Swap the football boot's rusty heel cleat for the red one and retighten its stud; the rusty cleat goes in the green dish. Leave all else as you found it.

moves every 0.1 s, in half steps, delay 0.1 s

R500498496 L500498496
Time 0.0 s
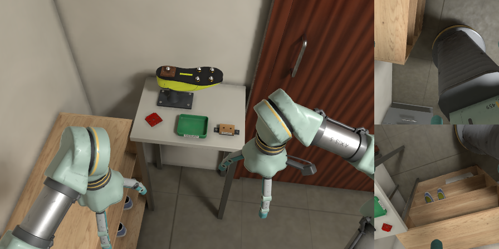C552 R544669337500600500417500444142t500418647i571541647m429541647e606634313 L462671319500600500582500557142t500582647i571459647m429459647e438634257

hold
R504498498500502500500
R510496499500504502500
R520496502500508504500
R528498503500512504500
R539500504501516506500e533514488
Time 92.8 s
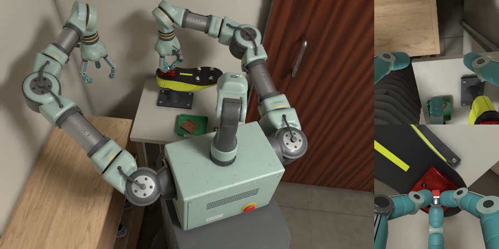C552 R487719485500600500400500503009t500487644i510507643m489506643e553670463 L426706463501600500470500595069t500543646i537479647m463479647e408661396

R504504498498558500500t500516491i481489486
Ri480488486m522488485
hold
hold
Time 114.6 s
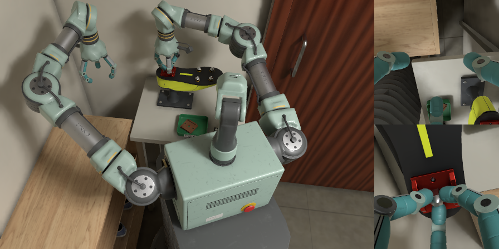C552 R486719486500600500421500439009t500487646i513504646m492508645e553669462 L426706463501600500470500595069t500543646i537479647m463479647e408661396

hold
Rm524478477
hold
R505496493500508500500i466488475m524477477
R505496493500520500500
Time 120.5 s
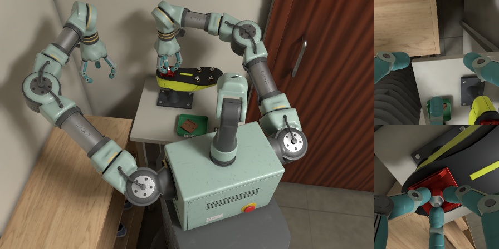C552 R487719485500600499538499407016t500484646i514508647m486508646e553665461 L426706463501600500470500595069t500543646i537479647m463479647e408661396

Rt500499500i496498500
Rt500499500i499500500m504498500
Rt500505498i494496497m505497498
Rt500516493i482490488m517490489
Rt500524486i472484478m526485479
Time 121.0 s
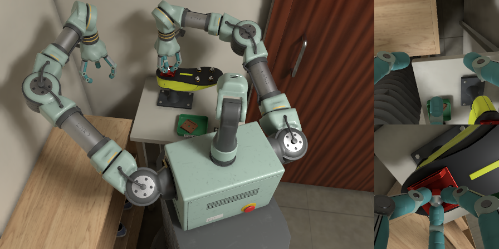C552 R487719485500600499538499407012t500485646i513507647m489506647e553665461 L426706463501600500470500595069t500543646i537479647m463479647e408661396

Rt500519490i477487484m521488484
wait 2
R504496498500504500500t500517490
R504498498500526500500
R504498498500552500500
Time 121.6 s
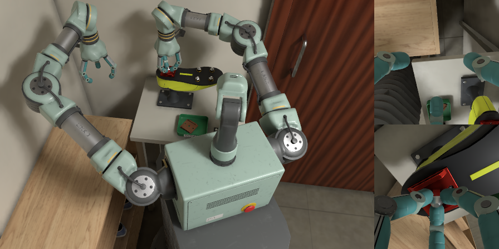C552 R487719485500600499537499407009t500487646i512506646m490506646e553665461 L426706463501600500470500595069t500543646i537479647m463479647e408661396

R504496498500568500500e494516505
R504496498500570500500t500519489i475488483m521486484
R504496498500550500500t500521488i471488480m522484482
Rt500524485i467488476m523481479
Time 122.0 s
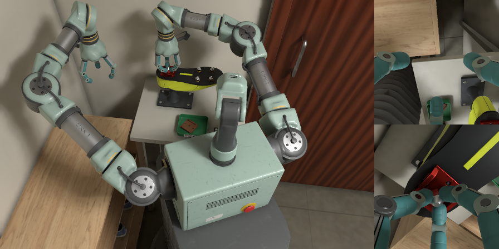C552 R486719485500600499503499400010t500487646i514503646m493508645e553666462 L426706463501600500470500595069t500543646i537479647m463479647e408661396

Ri464488474m523479478
Rt500524485i464490475
Rm522478479
hold
R508496497500494500500t500513493i481493490m512489491
R512494497500478500500t500501500i499500500m501500500
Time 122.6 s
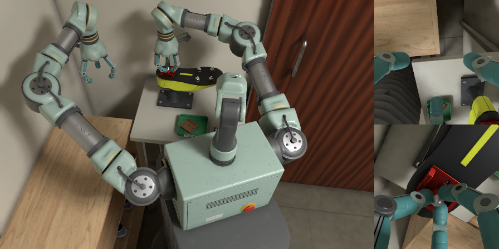C552 R486719486500600500496500400009t500487646i515503646m494509645e553667462 L426706463501600500470500595069t500543646i537479647m463479647e408661396

R512490497500466500500t500499500i501501500m499501500
R512488499500460502500t500498500i502501500m498501500
R510476497500468502500t500501499i500500499m501499499
R508458497t500500499i502501500m500500499
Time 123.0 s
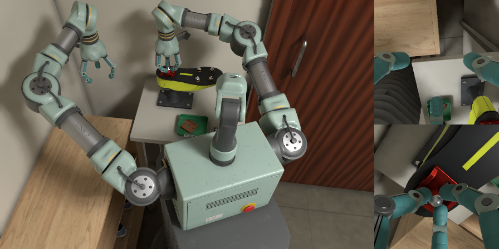C552 R487719485500600500510500401015t500484647i516504646m491511646e554666462 L426706463501600500470500595069t500543646i537479647m463479647e408661396

R513440492500490500500t500491499i507506500m490504499
R526430483t500490500i507507500m488504500
R551434466t500493500i504506500m490502501
R581448449500500500500t500490501i508508501m487504502
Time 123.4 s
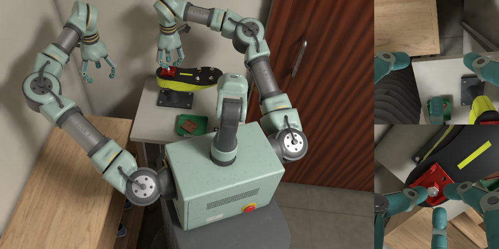C552 R489711485500600500519500402027t500477646i520508646m485513645e555661460 L426706463501600500470500595069t500543646i537479647m463479647e408661396

R601460436t500487500i511509500m486506501
R613470429t500488500
R614472427
R610476427i503502500
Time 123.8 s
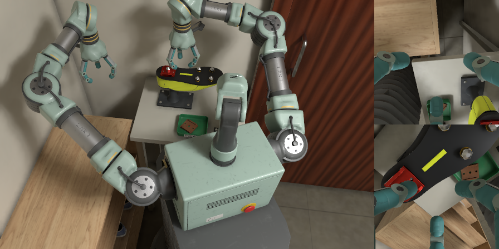C552 R503703476499600500520500402054t500464646i530517646m470518646e571655460 L426706463501600500470500595069t500543646i537479647m463479647e408661396

R597478437
R577482449
R552488466
hold
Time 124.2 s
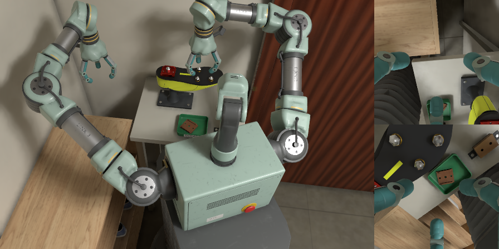C552 R519700465499600500519500402059t500462646i533519646m468519646e588653459 L426706463501600500470500595069t500543646i537479647m463479647e408661396

hold
hold
hold
hold
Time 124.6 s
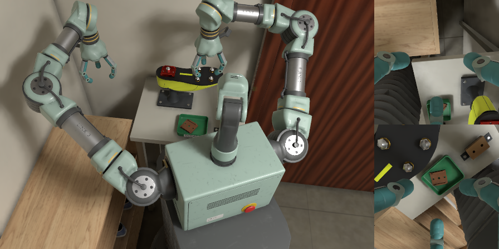C552 R522700463500600500519500402060t500462646i533519646m468519646e592653458 L426706463501600500470500595069t500543646i537479647m463479647e408661396

hold
hold
hold
hold
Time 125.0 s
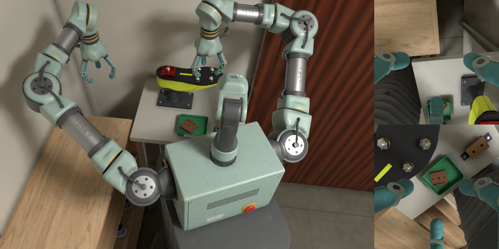C552 R522700463500600500519500402060t500462646i533519646m468519646e592653458 L426706463501600500470500595069t500543646i537479647m463479647e408661396

hold
hold
hold
hold
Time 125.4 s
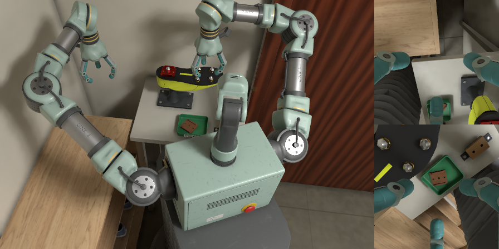C552 R522700463500600500519500402060t500462646i533519646m468519646e592653458 L426706463501600500470500595069t500543646i537479647m463479647e408661396

done
